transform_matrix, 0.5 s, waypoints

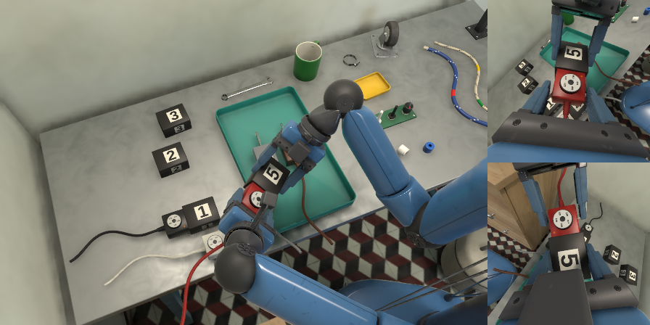R 356 -458 220, 71 16 -68, 55 -73 40, 65. L 420 -406 225, -37 -64 -67, -54 74 -40, 68. Camera 555 -101 1033, -17 -44 -88, -93 37 0
right matrix: 0.438 0.550 0.711 0.356 0.663 -0.732 0.158 -0.458 0.608 0.402 -0.685 0.220; gripper: 0.065
left matrix: -0.752 -0.543 -0.374 0.420 -0.212 0.736 -0.642 -0.406 0.624 -0.404 -0.669 0.225; gripper: 0.068

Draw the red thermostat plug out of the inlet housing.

right matrix: 0.434 0.546 0.716 0.355 0.662 -0.733 0.158 -0.458 0.611 0.405 -0.680 0.221; gripper: 0.055
left matrix: -0.752 -0.543 -0.375 0.420 -0.212 0.737 -0.642 -0.407 0.625 -0.403 -0.669 0.225; gripper: 0.016
